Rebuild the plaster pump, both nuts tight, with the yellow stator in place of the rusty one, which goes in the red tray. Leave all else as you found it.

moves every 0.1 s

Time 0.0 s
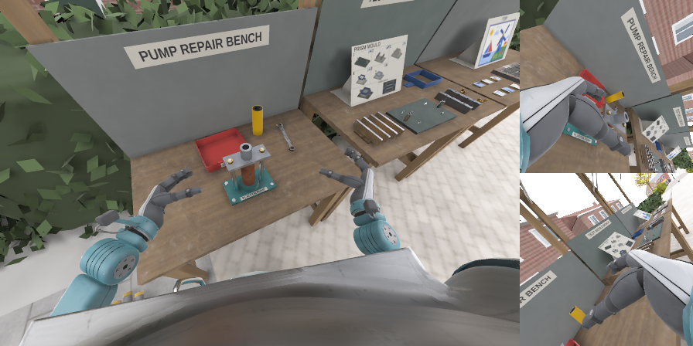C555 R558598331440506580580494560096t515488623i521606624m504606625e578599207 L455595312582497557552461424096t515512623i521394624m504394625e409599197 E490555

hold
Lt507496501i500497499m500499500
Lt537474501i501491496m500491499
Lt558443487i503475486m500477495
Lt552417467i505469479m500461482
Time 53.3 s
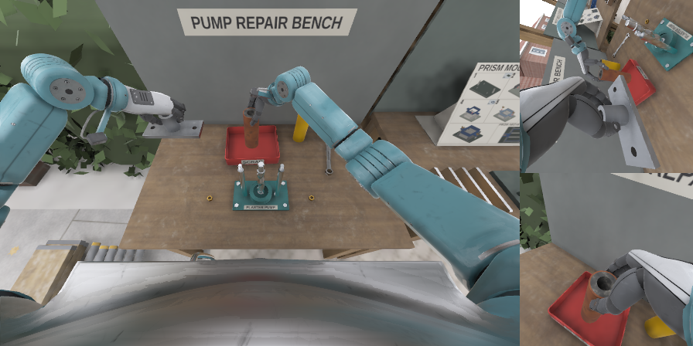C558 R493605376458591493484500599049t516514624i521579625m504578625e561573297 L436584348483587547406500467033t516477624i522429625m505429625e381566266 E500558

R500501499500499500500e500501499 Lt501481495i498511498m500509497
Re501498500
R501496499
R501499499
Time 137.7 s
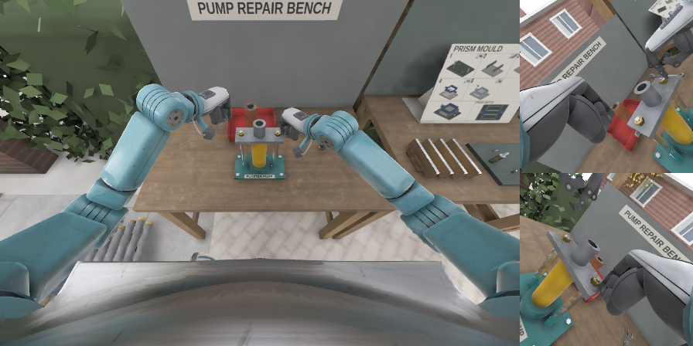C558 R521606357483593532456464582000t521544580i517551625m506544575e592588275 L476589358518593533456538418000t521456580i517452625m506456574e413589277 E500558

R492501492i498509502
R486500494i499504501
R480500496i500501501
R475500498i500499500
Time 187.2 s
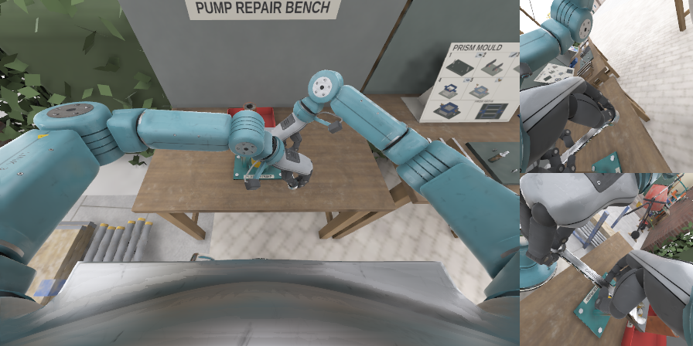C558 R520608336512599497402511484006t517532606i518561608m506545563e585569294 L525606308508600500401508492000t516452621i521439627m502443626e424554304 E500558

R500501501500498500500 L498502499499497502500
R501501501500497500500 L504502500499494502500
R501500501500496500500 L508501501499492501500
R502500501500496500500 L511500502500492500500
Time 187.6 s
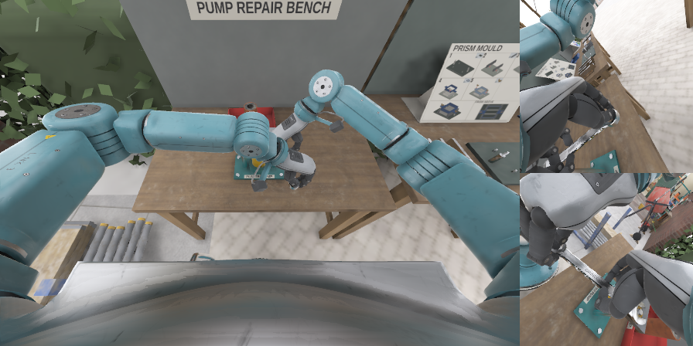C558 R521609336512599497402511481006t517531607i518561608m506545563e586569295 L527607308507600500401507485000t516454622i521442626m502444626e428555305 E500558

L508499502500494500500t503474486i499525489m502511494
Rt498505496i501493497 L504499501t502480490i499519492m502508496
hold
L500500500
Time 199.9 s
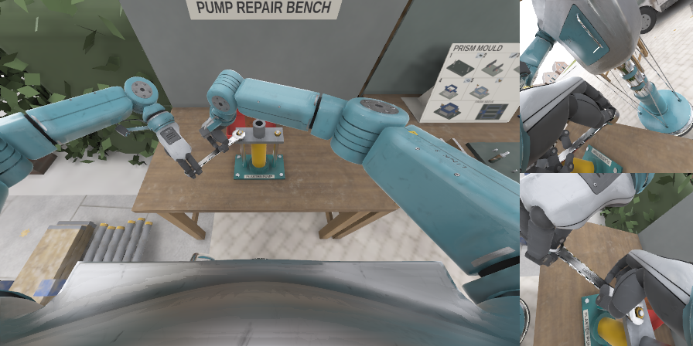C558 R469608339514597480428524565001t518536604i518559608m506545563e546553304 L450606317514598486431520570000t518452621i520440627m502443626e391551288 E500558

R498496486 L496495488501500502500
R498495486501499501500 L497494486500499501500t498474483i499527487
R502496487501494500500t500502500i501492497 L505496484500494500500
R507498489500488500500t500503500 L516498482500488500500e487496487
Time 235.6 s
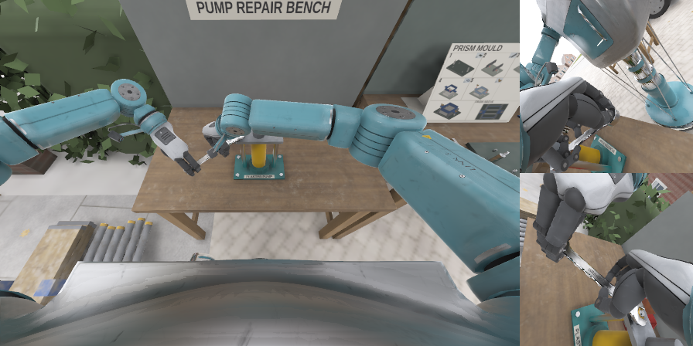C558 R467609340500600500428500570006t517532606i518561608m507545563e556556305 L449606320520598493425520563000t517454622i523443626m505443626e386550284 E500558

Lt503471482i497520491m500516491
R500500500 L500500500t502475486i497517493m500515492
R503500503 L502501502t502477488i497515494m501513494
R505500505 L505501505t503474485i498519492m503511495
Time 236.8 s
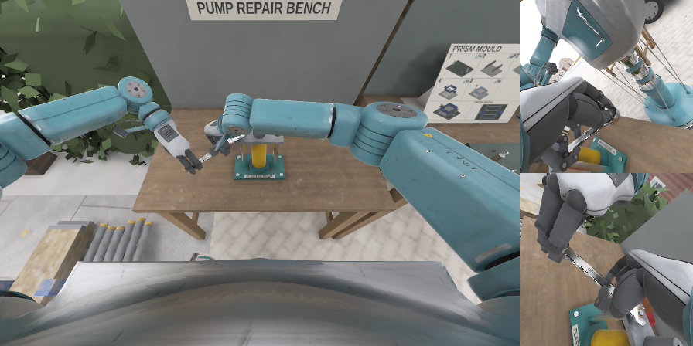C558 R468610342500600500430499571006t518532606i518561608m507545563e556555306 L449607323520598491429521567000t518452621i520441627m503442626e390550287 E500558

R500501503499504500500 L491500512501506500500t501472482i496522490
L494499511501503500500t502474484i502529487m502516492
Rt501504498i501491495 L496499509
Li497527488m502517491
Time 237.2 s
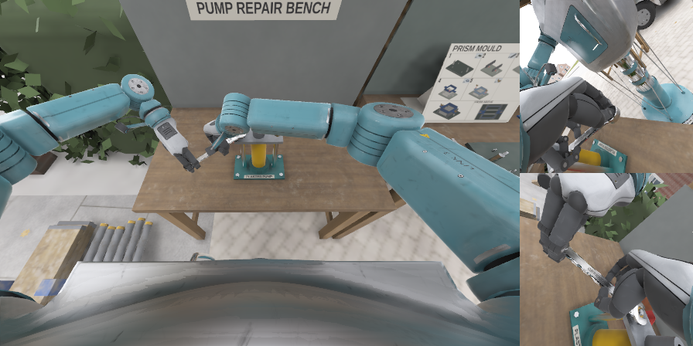C558 R467610342499600500432500573006t518532606i518562608m507545563e555555305 L448607324520597490432521571000t519450620i522439627m504441626e392551289 E500558

L496499505501499501500
L496499506501500501500t500476485m500519490
R501501503500504499500 L493500509501503501500
R499501505500507499500 L490500512501505501500m498521488
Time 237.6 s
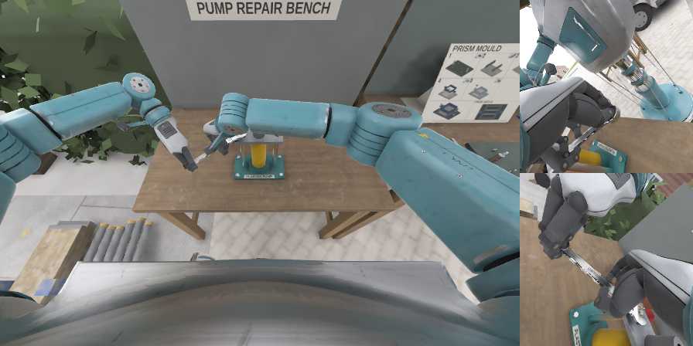C558 R467610343500600500434500575006t519532606i518562608m507545563e554555305 L447607326519598490435521573000t520451620i522439627m510441627e393551290 E500558

R499501504500506500500 L491499511t499476485m496523486
Lm497522487
Lm501518490
Lm502517491
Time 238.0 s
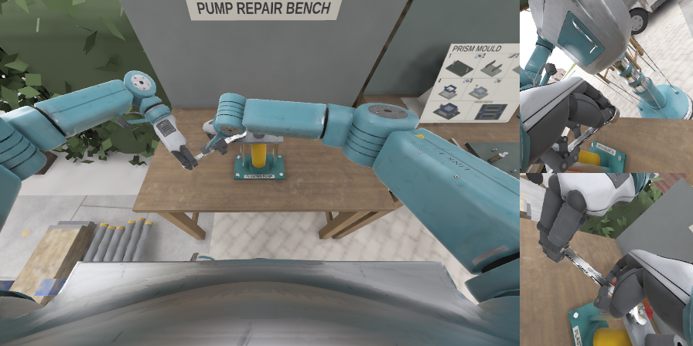C558 R467610343500600500437500578006t519532606i518562608m507545563e553555305 L446607327519598489437521575000t519450620i521439627m505441626e395551292 E500558

R501501501500501500500 L497499506501500500500
R500501503500504500500 L494499510501502500500m499520489
R499501504500506500500 L492499513501505501500m501519490
R500500504500505500500 L493499512
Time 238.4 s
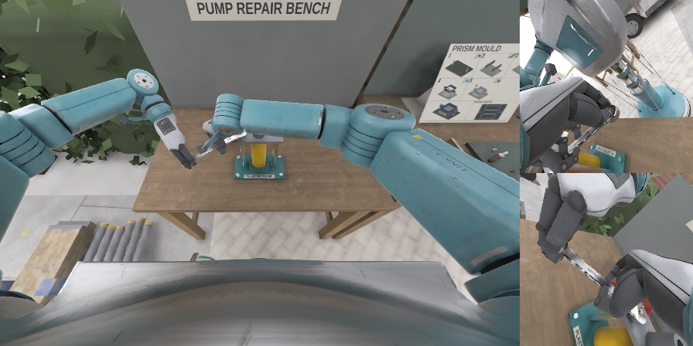C558 R466610344500600500441500581006t519532606i518561608m507545563e551556305 L445607328518598488441521578000t519449620i521438627m502441627e397551294 E500558

R500500503 Lt501478487i498532485m500517492
R500501503
L494499509
L494499508
R501501501500498500500t499505498 L497499504501495500500
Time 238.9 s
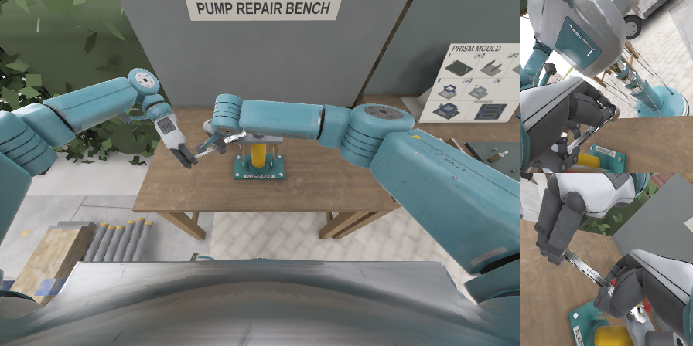C558 R466610344500600500442500581006t519532606i518561608m507545563e551556305 L445607329518598488442521578000t520448620i521437628m502440627e398551294 E500558

R502501500500496500500 L500499500501492500500
R502501499499496500500 L503499496501491500500
R503500499499496500500 L505499494501492501500
L504499496501494500500t501476485i498529487m503515492
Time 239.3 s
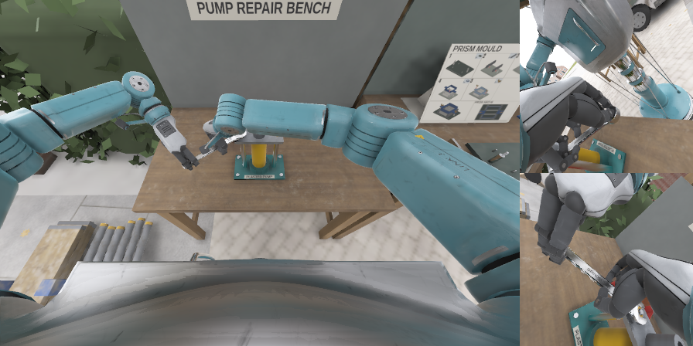C558 R467610343500600500437500578006t518531606i518561608m507545563e553556305 L447607326519598490434520572000t519452621i521441627m502442627e394551290 E500558

L502499499
L501499501500499500500
hold
L500500500
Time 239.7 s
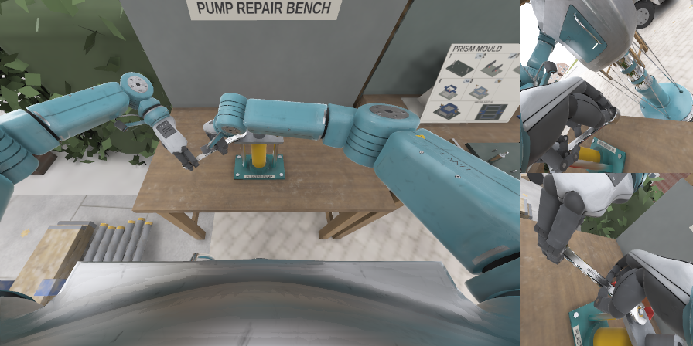C558 R467610343500600499437500577006t518531607i518561608m507545563e553556305 L447607326519598491432520571000t519452621i521441627m504442627e393551289 E500558

R498500498 L497500498
R496500496 L495499496
R496500496 L495499496
hold
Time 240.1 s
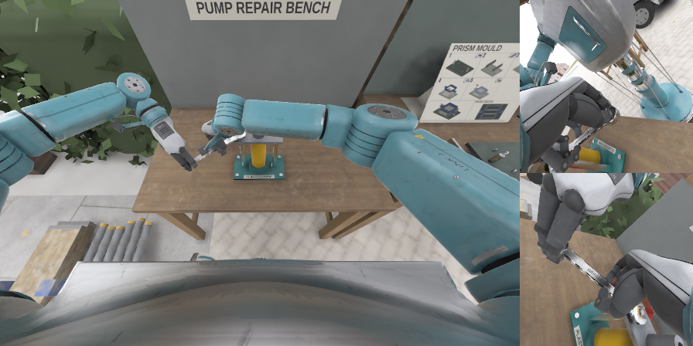C558 R466610342500600500437500578006t518531607i518561608m507545563e552556305 L446607325519598491432520571000t518452621i521441627m504442627e391551288 E500558

Lt503474484i499526488m501514493
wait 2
R498500498500499500500 L498501498500499500500
L499501497
R499500498500498500500 L499500497500498500500t504473484
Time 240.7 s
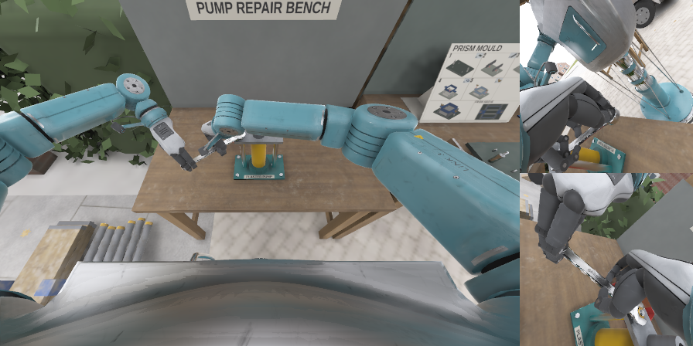C558 R466610342500600499436500577006t518531607i518561608m507545563e552556305 L446607324519598491432520570000t518452621i520441627m505442627e391551288 E500558

L500500498
R499500500501500500500 L499500500
R498500501501502500500 L497500502499501500500e502496503
R498500501500503500500 L496499503500503500500t505473483m500513493
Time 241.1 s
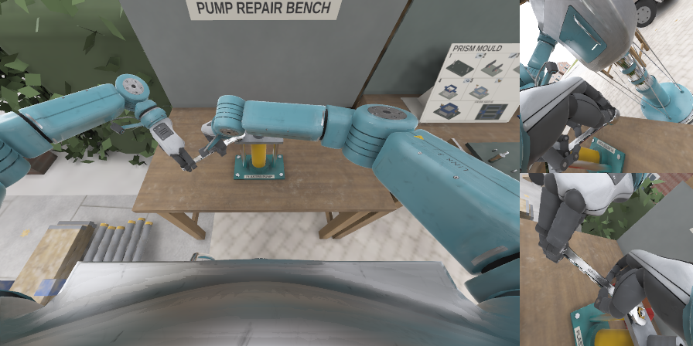C558 R466610342500600500436500577006t518531607i518561608m507545563e552556305 L446607324519598491432520570000t518452621i520441627m505442627e391550288 E500558

R498499502 L497499503500503500500
R499499501 L498500501500500500500
R500500499500499500500 L500500499500498500500
L500500498
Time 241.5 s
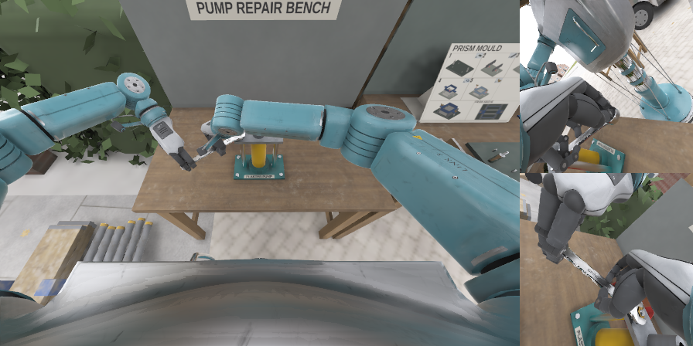C558 R465610342500600500437500578006t518531607i518561608m507545563e552556305 L445607325519598491433520571000t519452621i520441627m504442627e391550289 E500558

R500500500500499500500
hold
hold
R497498497 L497498498498499499500
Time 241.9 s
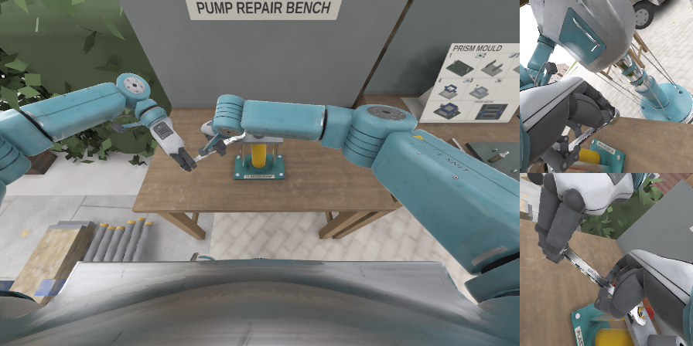C558 R466610342500600500437500577006t518531607i518561608m507545563e552556305 L445607324519598491433520571000t518452621i520441627m504442627e391550288 E500558

R496497494 L495497495497499498500t505472482m500513494
R493496491 L492496492497499499500
R493496489 L493496489498499499500
R498496488500497500500 L500496486499496499500t506472482m502511494
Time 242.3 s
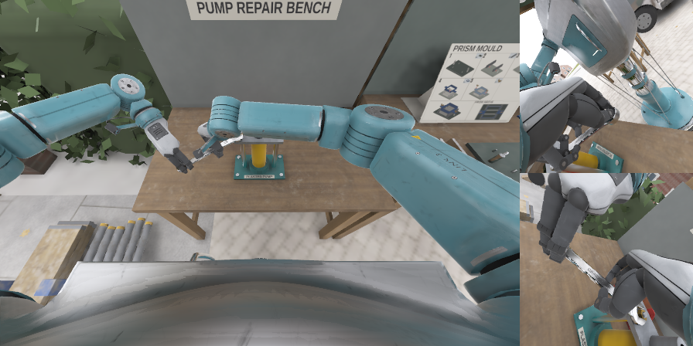C558 R464609339500600500437500577006t518531607i518561608m507545563e551556305 L443605321521597487433524570000t518452621i520441627m502442627e389550286 E500558

R505496486500493500500 L509497482500493500500
R514497484500489500500 L520498477500489500500
R521498483500486500500e529496503 L529499474500486500500
R524500484500485500500e532495502 L535499474500484499500
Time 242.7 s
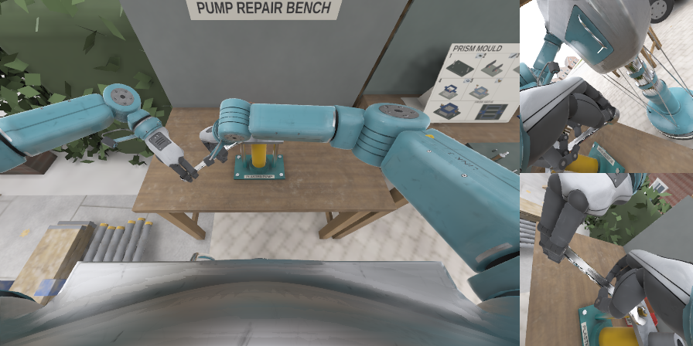C558 R468607332500600500426500568006t518531607i518561608m507545563e559555305 L451604312522597491423523560000t519452621i520441627m503442627e383550279 E500558

R525500486500484500500 L537500476500484499500
R525500487500484500500 L537500478499484499500
R525499489500485500500 L538500481499483500500e497498497
R526499490500485500500 L539500483500483500500
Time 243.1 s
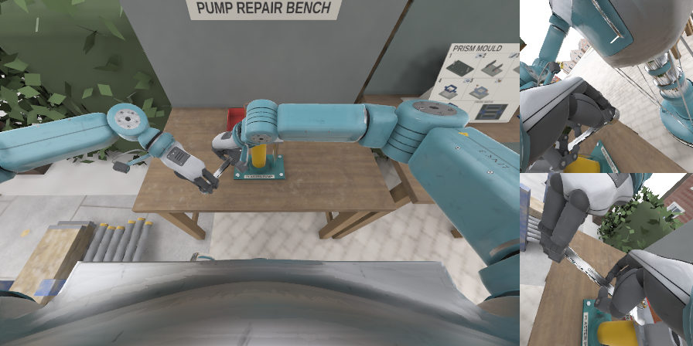C558 R479607327500600500413500549006t518531607i518561608m507545563e572554305 L466604303524597495412523541000t519452621i520441627m503442627e380550276 E500558

R527499491500485500500 L540499485500484499500
R527500492499484500500 L541499486500484499500
R527500493499484500500 L541500487500484499500
R528500494500485500500t499506497i501493497 L542500490500484499500
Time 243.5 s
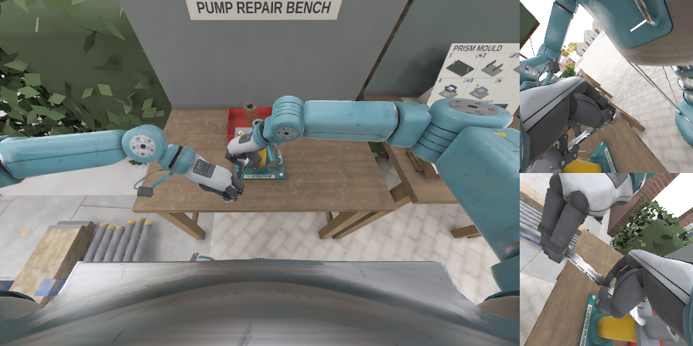C558 R490607323500600500404500528006t518531607i518561608m507545563e584551303 L483604297524597501405523520000t519452621i520441627m503442627e383550280 E500558

R528500496500485500500 L543499492500484499500
R530500499500484500500 L545499495500484499500
R532499502500485500500e522494491 L548499499500484499500t506472481i499526488m501512495
R534500504500485499500 L549499502500484499500
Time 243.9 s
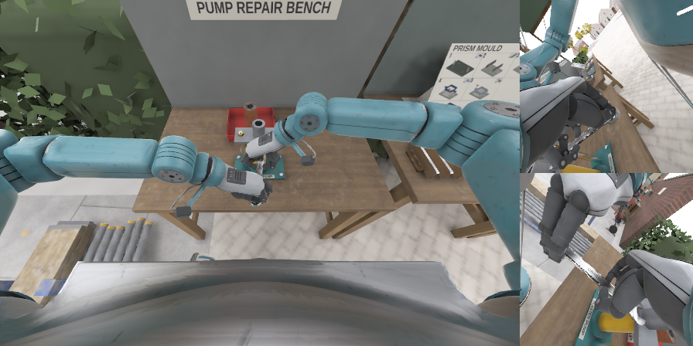C558 R502607322499600500400499507006t517532606i518561608m507545563e594550299 L501604295523597506403523499000t519452621i521441627m503442627e395556290 E500558

R534500506500485499500 L549499504501484499500
R534500507500485500500 L549499506500484499500t505472481i497524489
R531499507500486500500 L546499506500485499500
R520499505500491500500 L530500504500490499500
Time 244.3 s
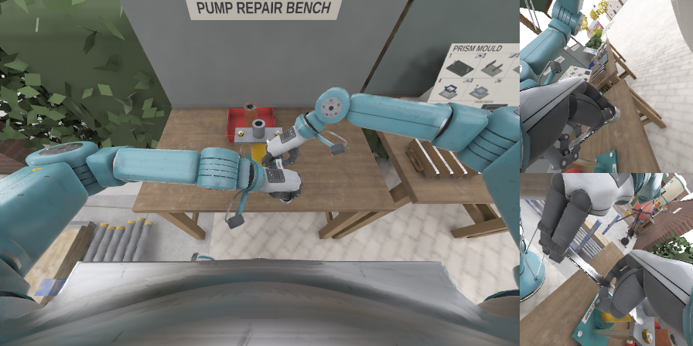C558 R516608324499600500401499485006t517532606i518561608m507545563e600550295 L521604298522597511405524478000t519451620i520440627m503441627e415569295 E500558

L512500501i499526488
R500500501500499499500
L499500499
hold
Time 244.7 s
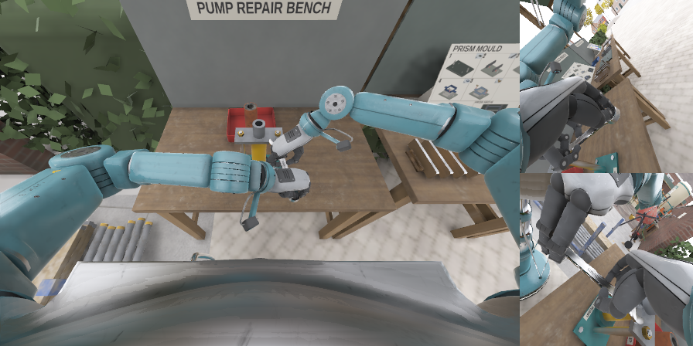C558 R518608324500600500402500482006t517532606i518561608m507545563e601550294 L524604299522597512406524474000t520451620i522440627m503441627e418571295 E500558

R502499501500499500500 L503500499500499500500i497525489
R508499505500495500500 L514501504501495500500
R516500509500490500500 L527501509501490500500e532510503
R521500511500487500500 L534500512500487499500e540511503
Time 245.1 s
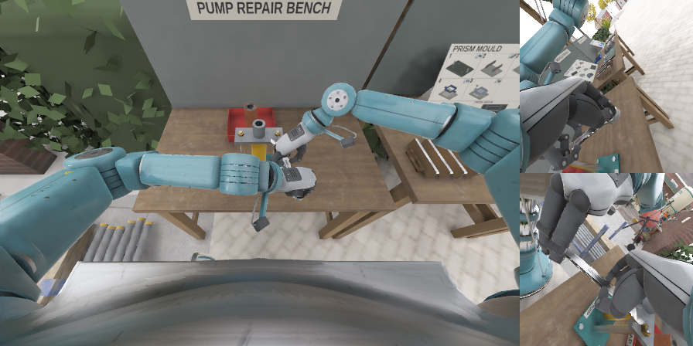C558 R522608326500600500403500475006t517532606i518561608m507545563e601551294 L529604301521597515408525468000t520451620i523440627m503441627e425573296 E500558

R522499511500486500500 L535500513501486499500e542511500
R521499511500486500500 L534500513501486499500e542510498
R520499512500486500500 L533500515501486499500e542507497
R519500513500486500500 L532501516501486499500e540505496
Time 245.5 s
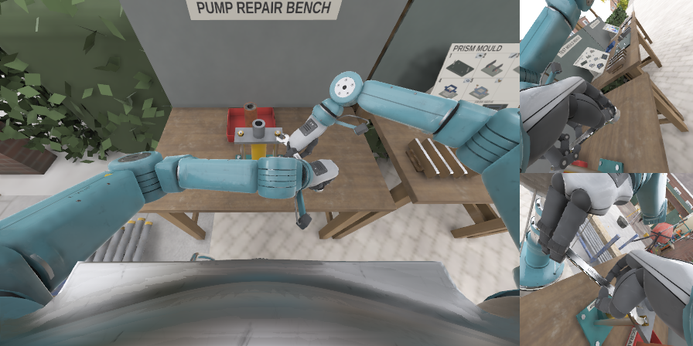C558 R531608331499600500410499456006t517532606i518561608m507545563e600551295 L543604307518596519417526451000t520451620i523440627m503441627e442576296 E500558

R516500513500487500500 L529501517501486499500e536497498
R511500513500487499500 L524500517501486499500t506472480e532490501
R507500512500487499500 L519500516500487499500e527491500
R503500508500491499500 L511500510500492499500
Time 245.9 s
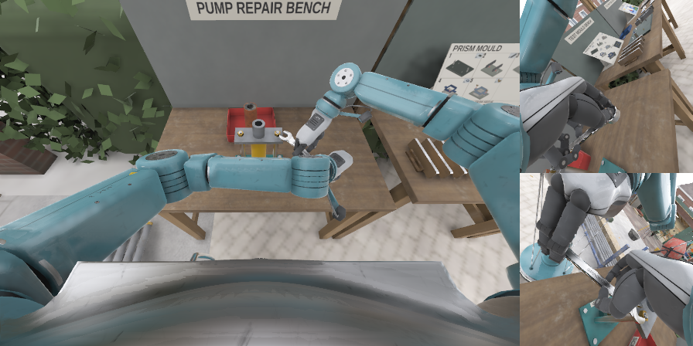C558 R536608336500600499420499440006t517532606i518561608m507545563e595551298 L552605315515596523428526436000t520451620i523440627m503441627e455574295 E500558

L505500503
L502500499501499500500
hold
hold
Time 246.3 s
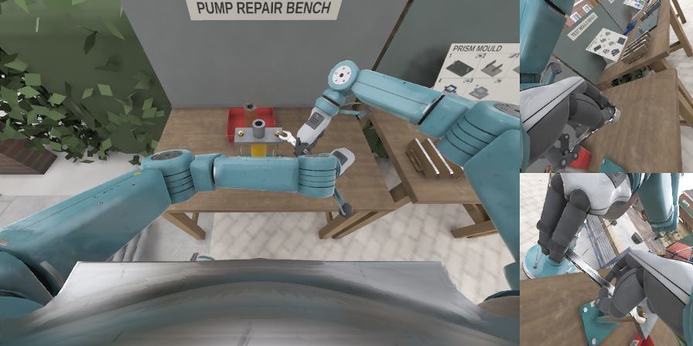C558 R536608336500600500422500437006t517532606i518561608m507545563e594550299 L553605316514596524430527434000t520451620i523440627m503441627e457574295 E500558

R499501502 L500501500
R497501503 L498501501
R496502504 L497502502
R495502504 L497502502501500499500
